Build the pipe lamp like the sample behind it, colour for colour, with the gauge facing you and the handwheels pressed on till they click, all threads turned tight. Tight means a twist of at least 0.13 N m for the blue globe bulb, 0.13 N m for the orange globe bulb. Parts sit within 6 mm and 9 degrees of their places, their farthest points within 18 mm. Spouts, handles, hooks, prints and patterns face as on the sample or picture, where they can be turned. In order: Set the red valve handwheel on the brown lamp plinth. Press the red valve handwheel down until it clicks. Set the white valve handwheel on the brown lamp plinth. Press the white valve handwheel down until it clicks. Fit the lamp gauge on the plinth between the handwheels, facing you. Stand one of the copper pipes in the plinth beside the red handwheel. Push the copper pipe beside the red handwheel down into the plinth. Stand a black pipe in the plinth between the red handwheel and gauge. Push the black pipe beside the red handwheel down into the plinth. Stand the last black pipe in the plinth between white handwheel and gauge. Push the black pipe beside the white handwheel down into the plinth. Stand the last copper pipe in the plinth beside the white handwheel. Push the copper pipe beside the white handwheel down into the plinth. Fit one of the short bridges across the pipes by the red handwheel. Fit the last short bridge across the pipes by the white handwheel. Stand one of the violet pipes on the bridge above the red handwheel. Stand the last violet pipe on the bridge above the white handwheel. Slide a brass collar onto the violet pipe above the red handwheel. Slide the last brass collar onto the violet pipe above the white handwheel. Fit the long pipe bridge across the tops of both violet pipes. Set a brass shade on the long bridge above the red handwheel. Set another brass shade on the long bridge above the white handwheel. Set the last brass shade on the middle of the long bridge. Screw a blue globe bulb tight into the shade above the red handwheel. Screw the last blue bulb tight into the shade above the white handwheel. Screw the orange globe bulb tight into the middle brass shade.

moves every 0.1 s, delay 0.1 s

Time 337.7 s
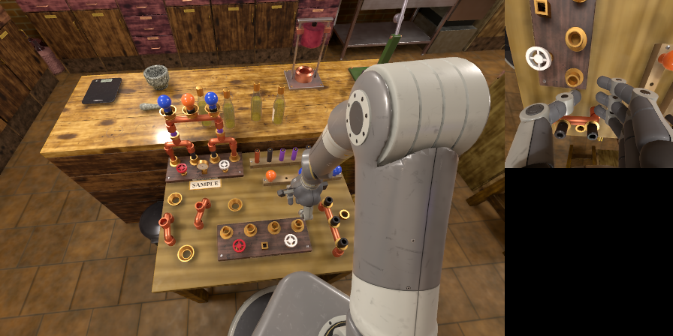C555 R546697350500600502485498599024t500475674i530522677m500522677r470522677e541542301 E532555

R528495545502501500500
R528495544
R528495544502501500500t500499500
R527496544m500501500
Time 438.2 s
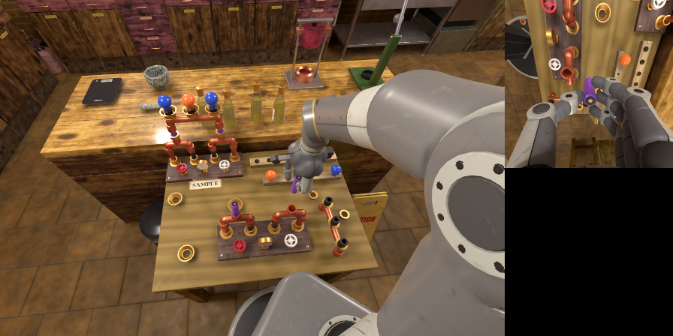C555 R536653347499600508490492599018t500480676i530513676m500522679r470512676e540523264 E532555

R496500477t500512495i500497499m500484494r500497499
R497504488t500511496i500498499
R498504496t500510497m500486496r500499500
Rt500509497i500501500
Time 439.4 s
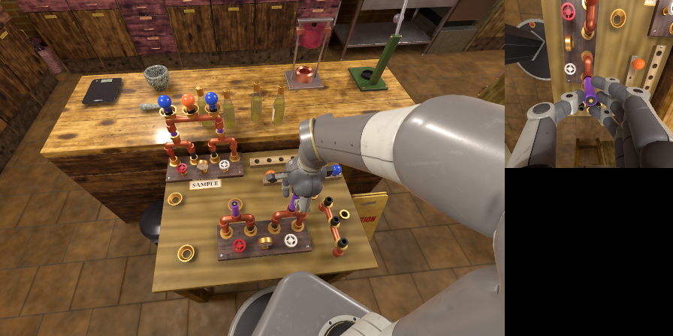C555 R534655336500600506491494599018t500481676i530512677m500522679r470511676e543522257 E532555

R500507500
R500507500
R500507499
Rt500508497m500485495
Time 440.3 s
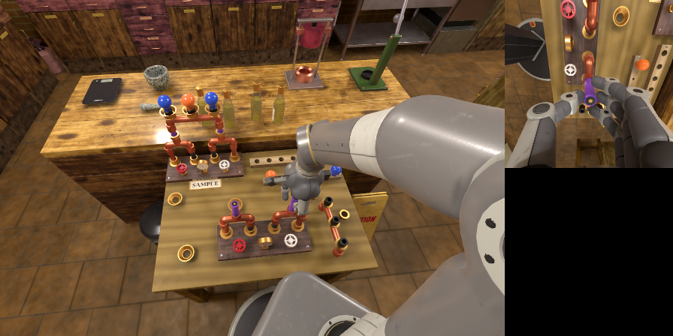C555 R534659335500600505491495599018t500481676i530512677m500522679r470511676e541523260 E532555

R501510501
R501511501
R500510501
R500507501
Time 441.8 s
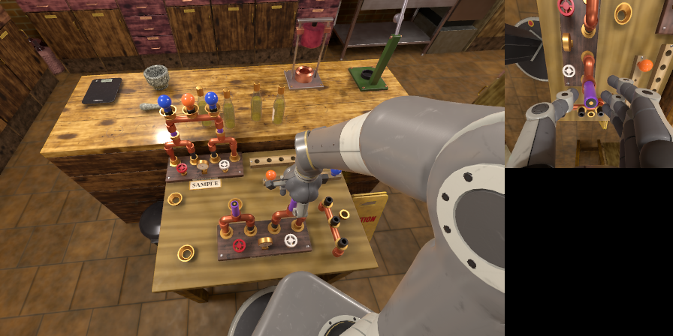C555 R534665336500600505491495599077t500450685i530579682m500550685r470577682e539524265 E532555

Rt500468491m500532493r500530481
Rt500486495i500512490r500513490
Rt500491496
R500499499t500500498i500502498m500498499
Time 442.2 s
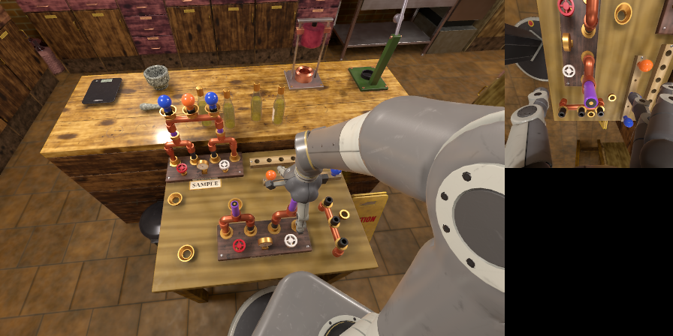C555 R534665336500600505491495599152t500412678i530623659m500588679r470623659e539524265 E532555

R501494500t500509499m500489500
R503490500t500510499m500489499
R512492503t500510499m500490499
R525498507t500508499m500490499
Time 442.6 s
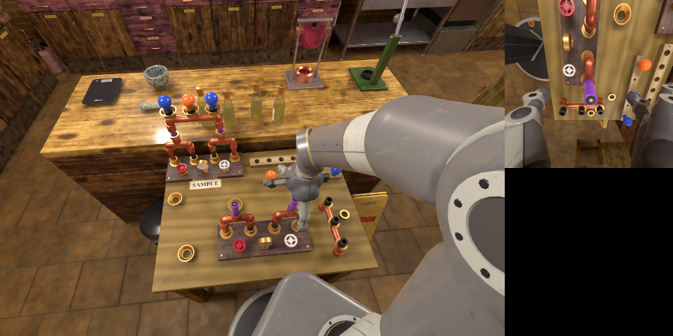C555 R534662336500600505491495599139t500417677i530622659m500580679r470625657e540523263 E532555

R536511509499500500500t500507500m500488500
R543522510t500506500m500488500
R545528511499500500500t500507500m500488500
R544529511t500507500m500488500e503514538
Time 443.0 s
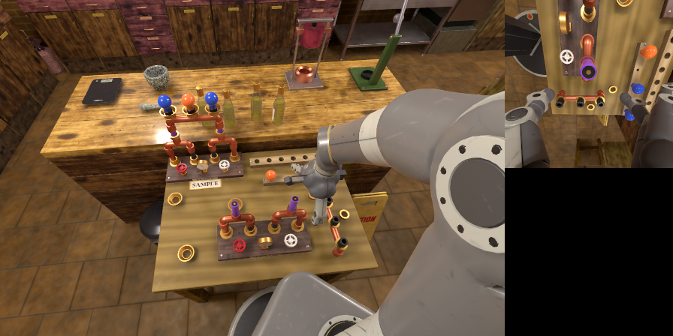C555 R549667340500600504491496600117t500426676i530622659m500566678r470625657e541525270 E532555

R544529511t500508499m500488500
R543530510t500508499m500488500
R543530510500500500500t500509500m500488495
R543531510t500509500m500488489
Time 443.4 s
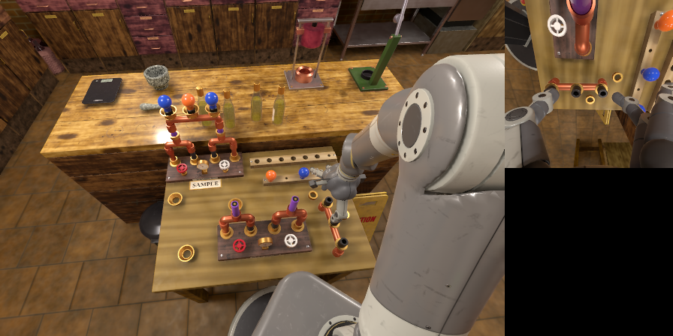C555 R569680344500600503491497600093t500435676i530622659m500552678r470625657e545532287 E532555

R540533510t500510500m500487483
R538535509500500499500t500510500m500496493
R535539509t500510499m500497493
R529542508500500500500t500512492
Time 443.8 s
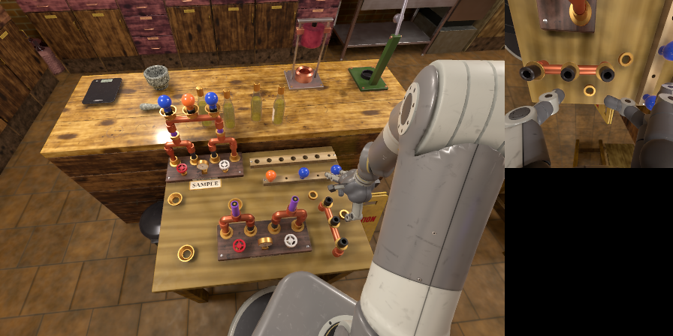C555 R587695349500600502491498600067t500445676i530622659m500536663r470625657e557543303 E532555

R520540505t500512488
R513536503t500512484
R505526501t500511494i500501499m500492498r500498501
R501515500t500498501i500503497m500499500r500499500
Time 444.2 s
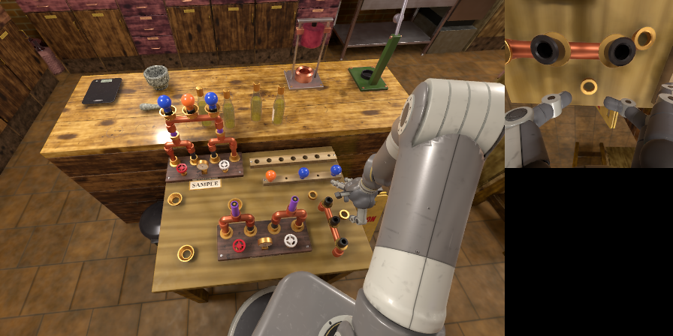C555 R597715351499600501491499600049t500462662i530622659m500535660r470625657e569559315 E532555

R500506501t500499498i500503497m500501500
R500502500500500500500i500504496r500502499
R500500500
hold
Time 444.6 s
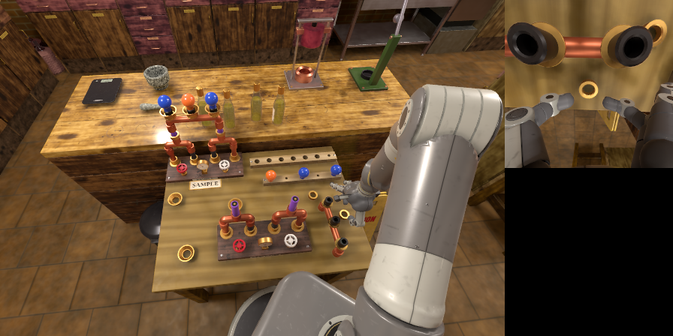C555 R597717351499600501491499600047t500463660i530622660m500533660r470624657e570560316 E532555

Rt500500499i500505496
hold
R500502500i500503497
R500505500
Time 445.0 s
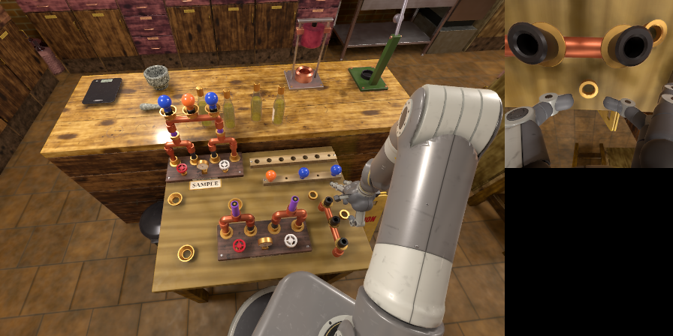C555 R597717351499600501491499600048t500463658i530624657m500534660r470625657e570560316 E532555

R500510500
R499516501500500499500
R499519500
R499517500i500499501
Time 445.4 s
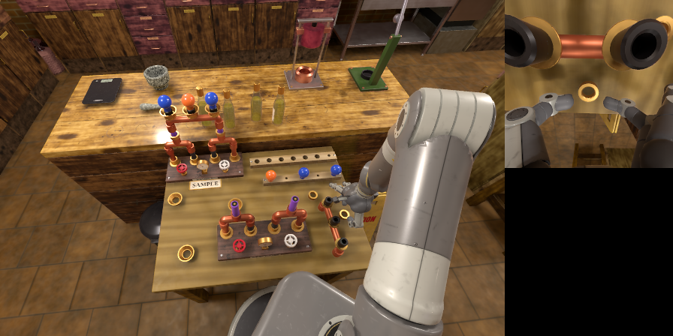C555 R597722351500600501491499600048t500463658i530625656m500534660r470625657e571563318 E532555

R501513500
R501509500
R500506500
R500502500
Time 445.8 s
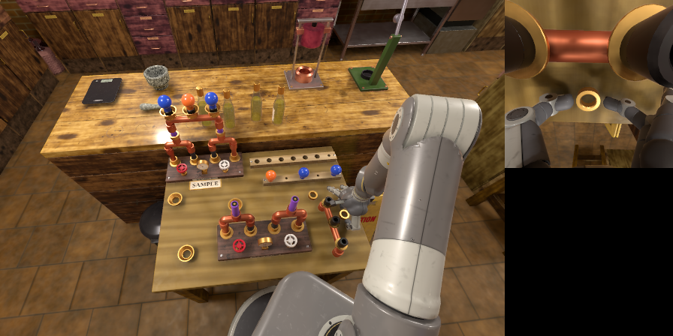C555 R597728351500600501491499600047t500463658i530624657m500534660r470625657e573569321 E532555

hold
hold
hold
Rt500508500m500495501
R500501499t500510500
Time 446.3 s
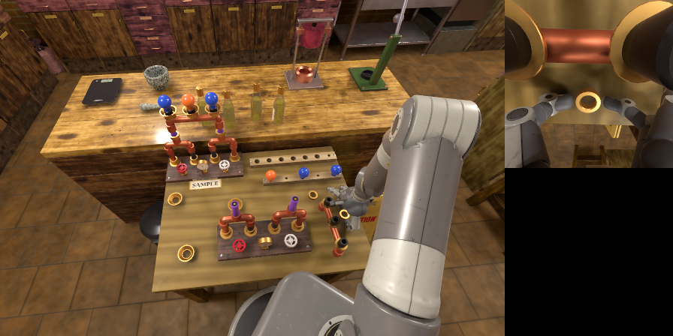C555 R597729351500600501491499600047t500463658i530624657m500534660r470625657e573568320 E532555

Rm500495500
R500501500m500494500
Rt500501499m500494498
Rt500508495i500495505m500483492r500496503
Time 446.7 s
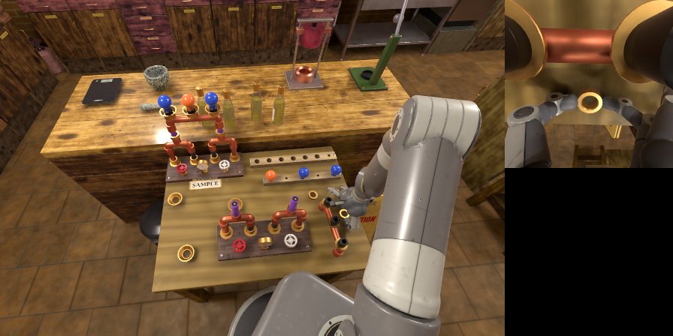C555 R597729351500600501491499600035t500471658i530624657m500529661r470625657e573569321 E532555

Rt500515492i500493506m500473486r500493506
R500499500t500517491i500493506m500472484r500493506
R500494500t500518492i500492506m500471485r500492506e497497499
R500488499i500492506r500492506e494491496
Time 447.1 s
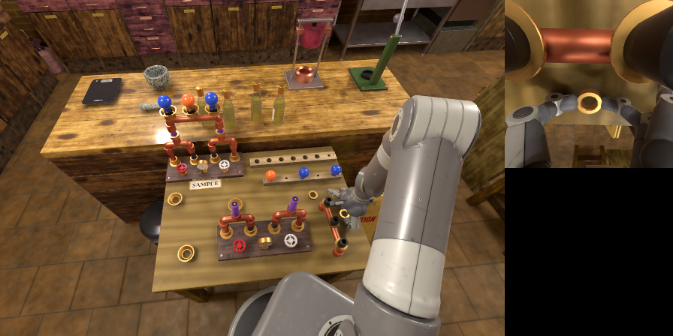C555 R597729351500600501491499600032t500472657i530618663m500527659r470618662e573569320 E532555

R500477500i500492506r500492506e491483491
R500466500t500517492i500492505m500473486r500492505e488475486
R500456500t500516492i500492505r500492505e485469481
R500450500m500474487r500493504e483467478
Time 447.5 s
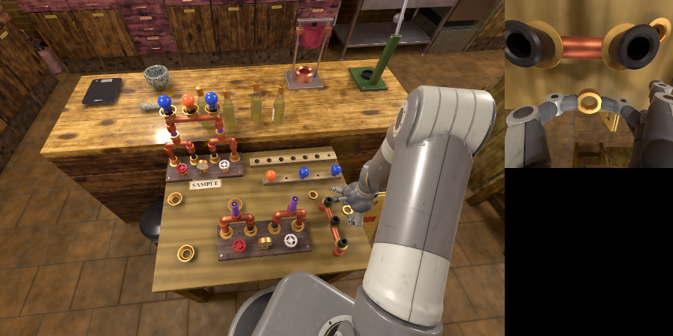C555 R597717351500600501491499600032t500472657i530607670m500527659r470608670e569561316 E532555

R500448500t500515493i500494503m500475488r500493504e482468475
R500448500r500494503e482470474
R498448499i500496502m500476488r500495502e483472473
R495448499i500496502r500496502e483473471
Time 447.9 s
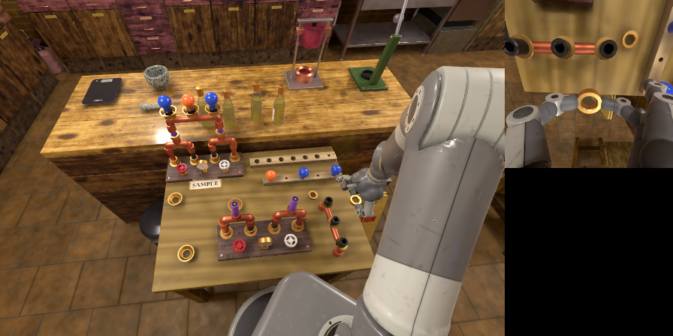C555 R597693351500600502491498600032t500472657i530601674m500527659r470600674e562546305 E532555

R489450498i500496502m500476489r500496502e483476469
R483452497t500514494e482477468
R474456496i500497501r500497501
R467461494m500477489
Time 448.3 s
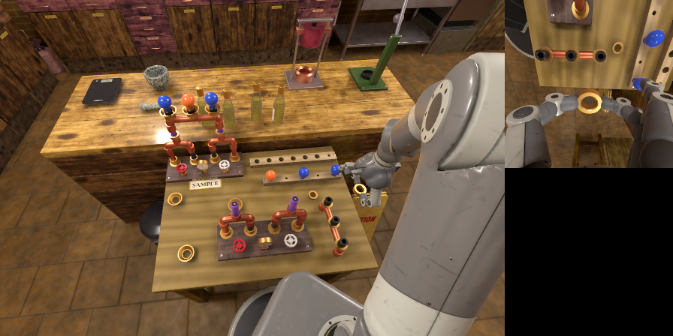C555 R589669350500600502491498600032t500472657i530596676m500527660r470595676e552532287 E532555

R460469493
R455476493
R451484492
R449490491
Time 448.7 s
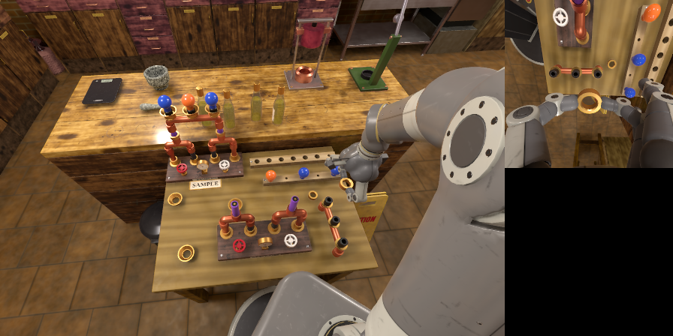C555 R572659347500600502491498600032t500472657i530595676m500527660r470594677e547527276 E532555

R449493492
R450493492
R449493491
R449493491
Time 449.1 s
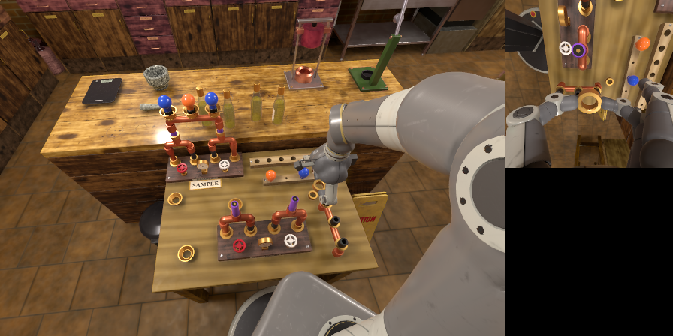C555 R549655343501600501491499600032t500472657i530595676m500527660r470594677e543524267 E532555

R449494491
R449493491
R450493491
R450493491
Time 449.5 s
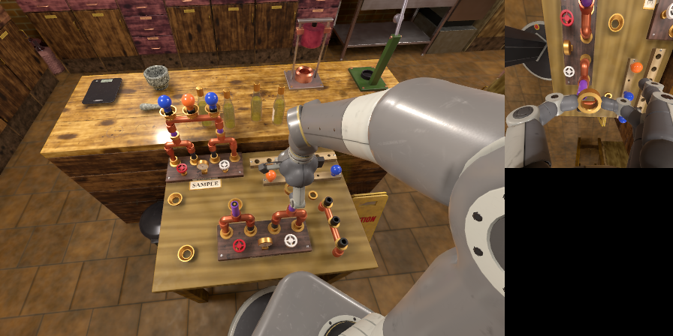C555 R526652339501600501491499600032t500472657i530595676m500527660r470594677e540523262 E532555

R449494491
R449495491500500501500
R449498491
R451502492
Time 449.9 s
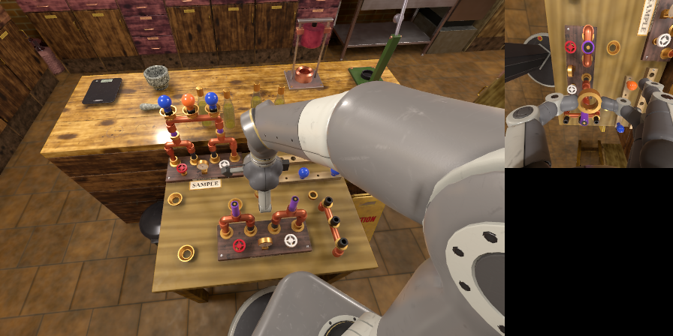C555 R501650335501600501491499600032t500472657i530595676m500527660r470594677e535523262 E532555

R458509493
R468514494e481506509
R482515497
R493512499
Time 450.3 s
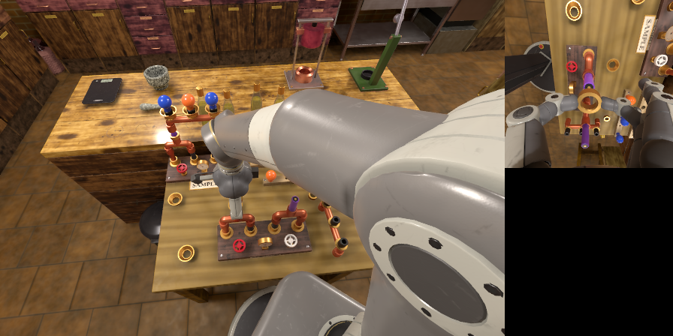C555 R486655333501600501491499600032t500472657i530595676m500527660r470594677e529525265 E532555

R500506500
hold
hold
hold
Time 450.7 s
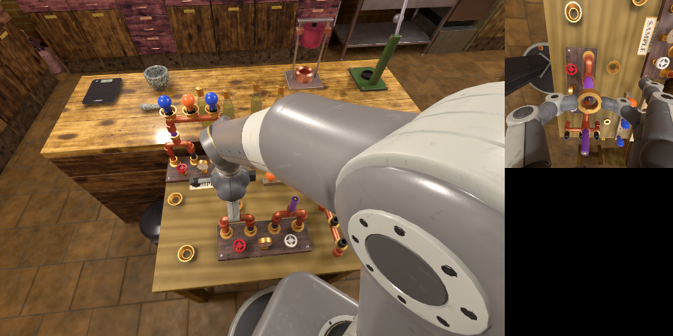C555 R486657333500600501491499600032t500472657i530595676m500527660r470594677e526526266 E532555

R500505500
R501510500
R501511500499500501500
R501510500
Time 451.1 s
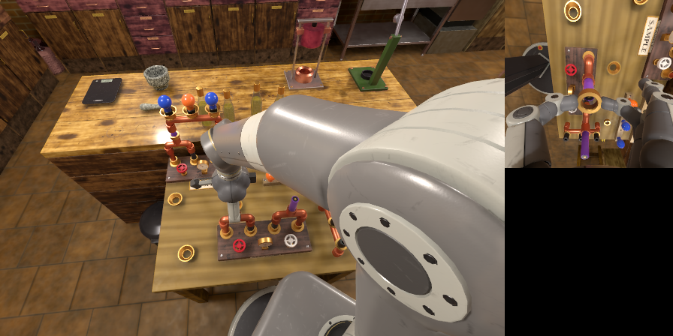C555 R486661333499600501491499600032t500472657i530595676m500527660r470594677e525527268 E532555

R501510500
R500512499
R500519499
R500525499
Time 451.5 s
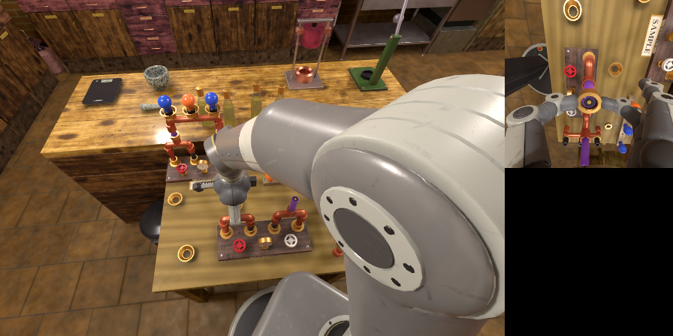C555 R486666333499600500491500600032t500472657i530595676m500527660r470594677e524528270 E532555

R500526500
R500523500
R500517500
R500511499
